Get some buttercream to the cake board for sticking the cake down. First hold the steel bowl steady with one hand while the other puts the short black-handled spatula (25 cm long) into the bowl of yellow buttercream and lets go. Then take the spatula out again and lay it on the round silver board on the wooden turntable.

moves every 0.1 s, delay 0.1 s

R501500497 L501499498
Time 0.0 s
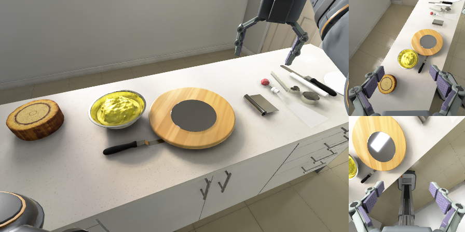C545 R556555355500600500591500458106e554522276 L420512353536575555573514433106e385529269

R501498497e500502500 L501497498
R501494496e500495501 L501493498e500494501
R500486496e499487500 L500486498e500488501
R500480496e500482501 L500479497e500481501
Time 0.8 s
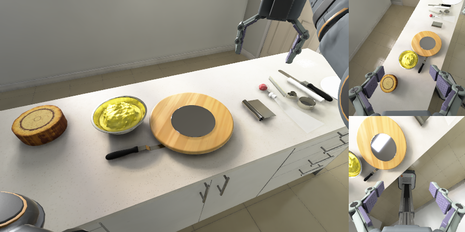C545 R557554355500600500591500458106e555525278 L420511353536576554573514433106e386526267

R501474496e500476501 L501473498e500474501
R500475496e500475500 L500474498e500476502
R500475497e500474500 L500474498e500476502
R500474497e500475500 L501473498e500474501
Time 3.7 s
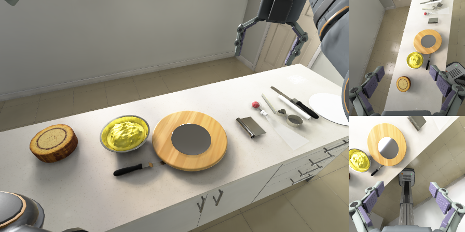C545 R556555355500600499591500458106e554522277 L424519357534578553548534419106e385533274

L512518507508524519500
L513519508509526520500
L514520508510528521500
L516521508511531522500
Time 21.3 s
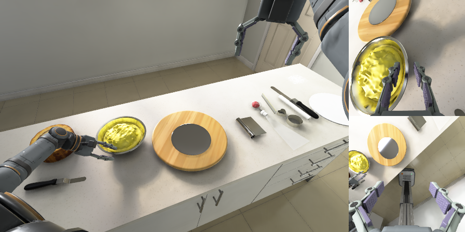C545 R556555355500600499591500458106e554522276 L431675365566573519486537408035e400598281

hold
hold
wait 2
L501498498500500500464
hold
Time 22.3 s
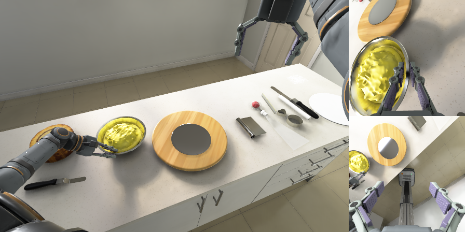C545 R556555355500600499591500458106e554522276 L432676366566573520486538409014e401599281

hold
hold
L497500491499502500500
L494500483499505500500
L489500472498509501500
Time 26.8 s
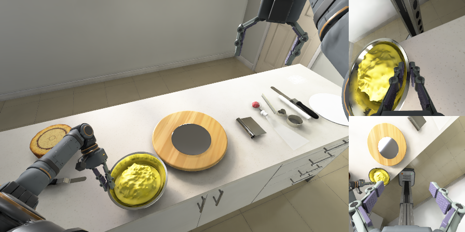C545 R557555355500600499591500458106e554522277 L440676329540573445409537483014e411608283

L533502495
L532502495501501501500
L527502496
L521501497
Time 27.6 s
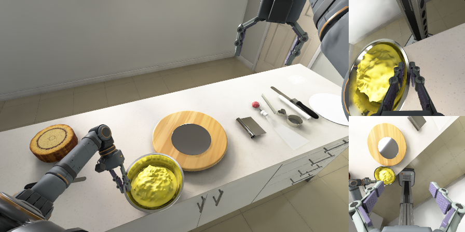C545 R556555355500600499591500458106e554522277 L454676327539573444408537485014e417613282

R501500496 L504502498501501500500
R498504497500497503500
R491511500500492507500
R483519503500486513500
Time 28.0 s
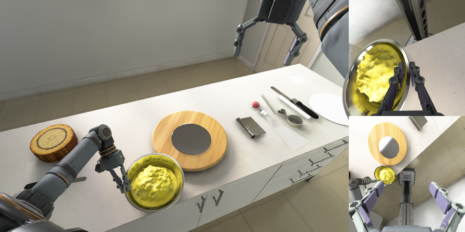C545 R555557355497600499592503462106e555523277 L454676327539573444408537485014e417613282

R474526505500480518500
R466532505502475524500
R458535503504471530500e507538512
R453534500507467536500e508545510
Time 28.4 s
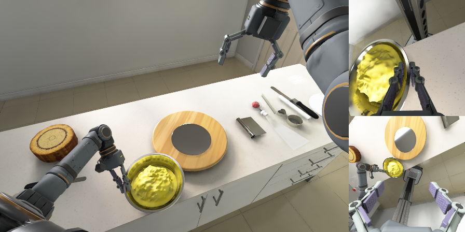C545 R543568358470595496595529491106e557534281 L454676327538573443408537486014e417613282

R450532497511465541500e509554509
R451527493516465545500 Le504501501
R454522489521467548500
R461519485524473550500 L503501498
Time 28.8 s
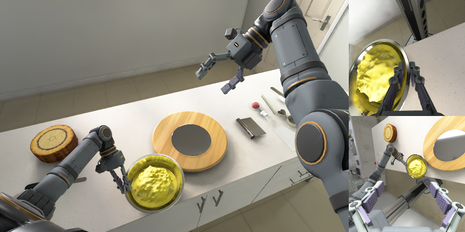C545 R524579357428569488561570537106e559554284 L454676327538573443408537486014e417613282

R474526485521484546500
R492548488511497537500
R507577491497509524500
R515600490486517513500
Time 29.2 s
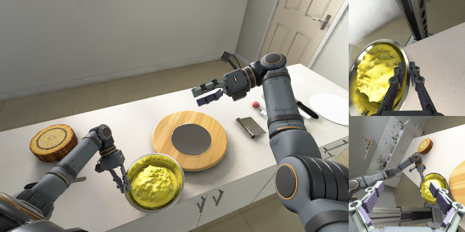C545 R518595353405530489519581555106e560580279 L454676327538573443408537486014e417613282

R517612483479520506500
R516612475478519502500
R513605468478517500500
R510595464480515498500
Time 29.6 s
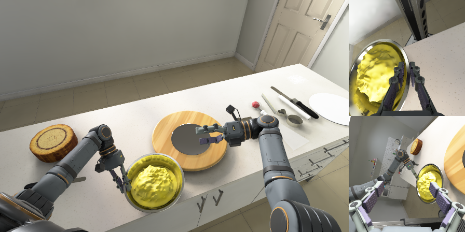C545 R523636346403524505524594526106e561601266 L454676327538573444408537485014e417613282

R508583462482513498500
R506569464485510498500
R504554468488508498500
R503539474491505498500
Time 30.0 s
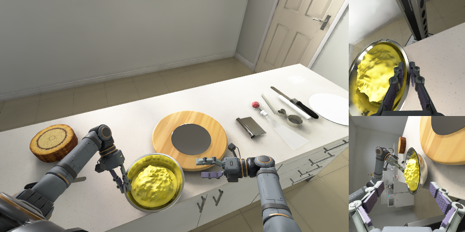C545 R525663334405527513528596502106e560613255 L454676327539573444408537485014e417613282

R502524482494503498500
R501511491
hold
hold
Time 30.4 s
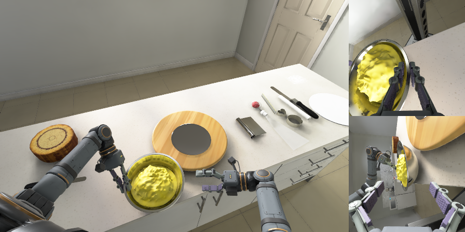C545 R526670329405529514529596496106e560615252 L454676327539573444408537485014e417613282

hold
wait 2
R501498498
R501497497
hold
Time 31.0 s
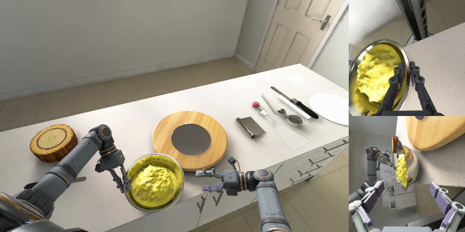C545 R526670329406529514529596497106e560616251 L454676327539573444408537485014e417613282

hold
R501499499
hold
R501499499500500500460 L503501498500500501531
R501499499500500500460
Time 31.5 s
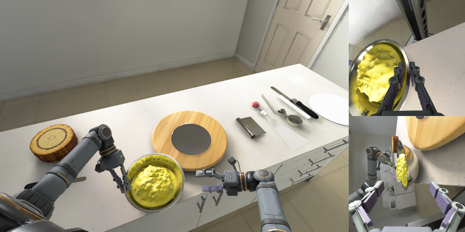C545 R526670329405529514529596496106e560616251 L454676327539573444408537485014e417613282

R501499498500500500460
hold
R500498498500500500460
R500499498500500500460
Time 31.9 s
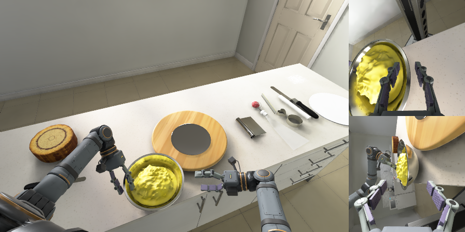C545 R526670329405530514529596496084e559616251 L454677327538573443408536485045e417613282

R501499498500500500460
R501499498501500500473
hold
hold
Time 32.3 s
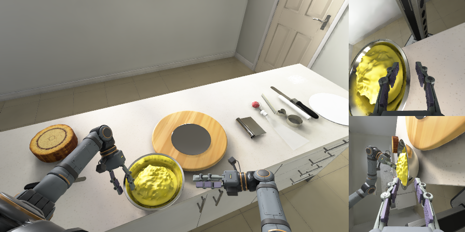C545 R526670329406530514529596497035e559616251 L454677327538573443408536485045e417613282

hold
hold
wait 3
L499495501
L497490504
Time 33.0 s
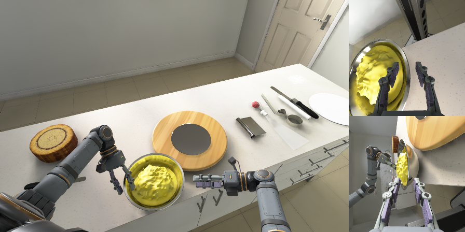C545 R526670329406529514529596497035e559616251 L454677327538573443408536485045e417613282

L493482510
L489476514
L480474515503503502500
L469476514506508504500
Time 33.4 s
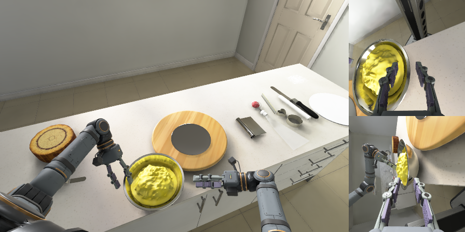C545 R526670329406529514529596497035e559616251 L450669332537574444408536487045e414609285

L457485510510515507500
L448494505512521509500
L444501502513525511500
L444502501512527512500
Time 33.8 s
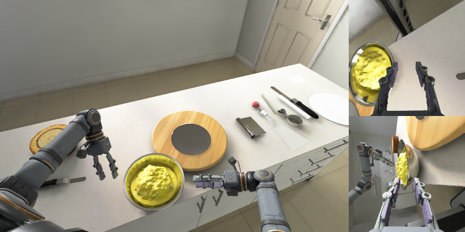C545 R526670329405529514529596497035e559616250 L432666335516584449405527513045e407603285

L445502501510528512500
L447502501507529512500
L448502501505530512500
L450502501504530512500
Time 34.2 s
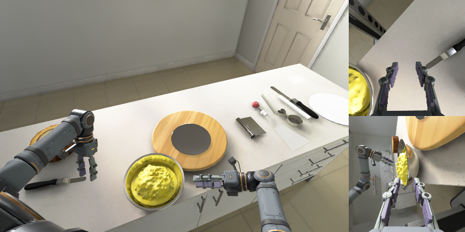C545 R526670329405529514529596497035e559616251 L412667337486590458414510549045e401598283

L451501500502530512500
L452501500500530511500
L454500500498530511500
L455500501497530512500
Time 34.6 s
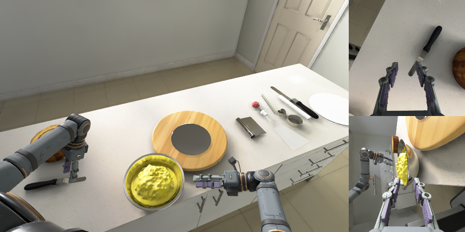C545 R526670329405529514529596497035e559616251 L394668338460586469438499578045e397594280

L456501501496530512500
L456501501495530512500
L462500500495526510500
L471500500495520508500
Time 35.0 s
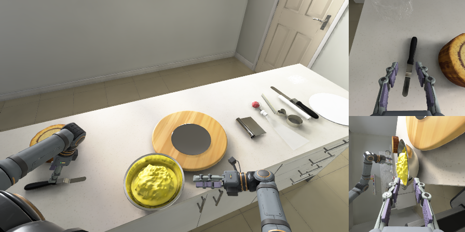C545 R526670329405529514529596497035e559616251 L378669339439577483471498596045e393591276

L482499500497513505500
L492499499499506503500
hold
hold
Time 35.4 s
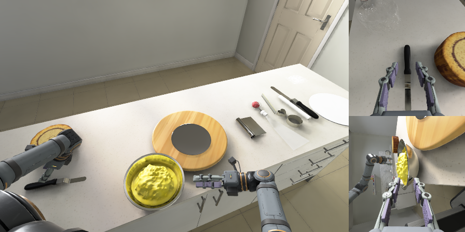C545 R526670329406529514529596497035e560616251 L373669339434574488482500598045e392590276

hold
R497500500 L497504497
R493502501 L493509496
R488504502500501500500 L488517496
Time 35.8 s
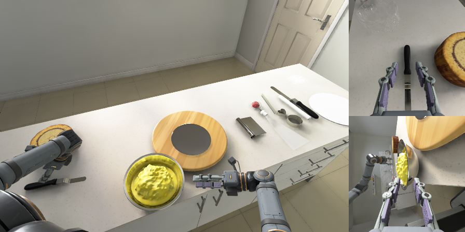C545 R525670329405529514529596497035e559616251 L372670339434574488482500598045e392590275

R485506503 L485521496
R484506503 L486524495500500499500
R485506502 L488523495
R486505501500500500500 L491520497
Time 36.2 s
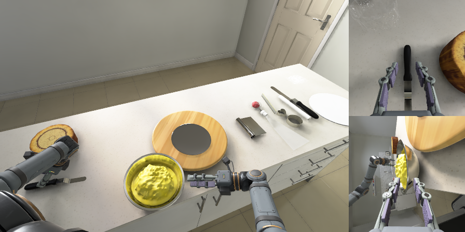C545 R519673331406529515529596496035e558613254 L367679338434574487481501598045e397597274

R487504501 L494517498
R488503500 L496515498
R489503500 L497514497
R491502500 L498511498
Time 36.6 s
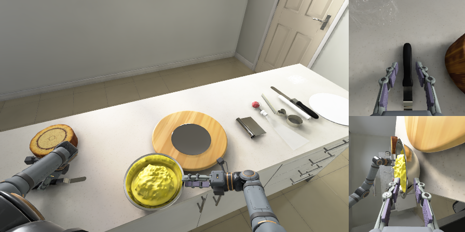C545 R514675332406529515529596496035e557611257 L364686337434574487481501598045e401602274

R493501500 L499508498
hold
hold
hold
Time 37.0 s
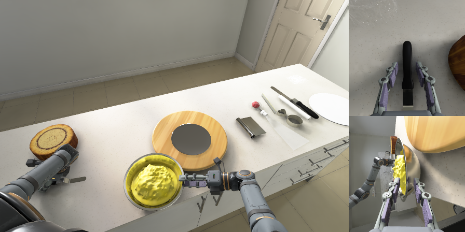C545 R513675332406529515529596496035e557610259 L364689337434574487482500598045e402604274

hold
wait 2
R500499497500500500465 L500499499500500500460
L501499498500500500460
L501499498500500500460
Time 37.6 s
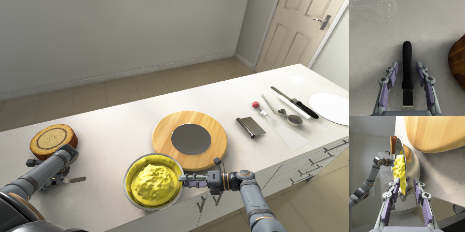C545 R513676332406529515529596496033e557610259 L364689337434574488482500598042e402604274

L501498498501500500460
L500498499501500500468
hold
R501498498
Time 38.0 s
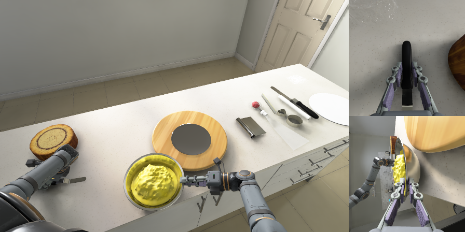C545 R513675332406530515529596496009e557610259 L364689337434575488482500598023e402604274

hold
hold
hold
L501491498
L501483499
